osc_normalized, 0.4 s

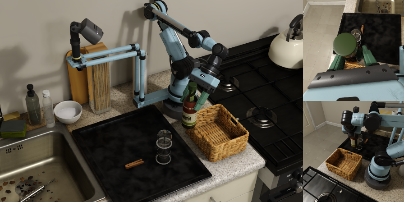R 211 -100 221, 21 -64 -74, -95 -31 0, 54. Camera 1357 -904 1383, -67 38 -64, 47 88 2

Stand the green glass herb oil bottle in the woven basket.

[0.253, 0.321, -0.028, 0.004, -0.006, 0.431, 0.07]
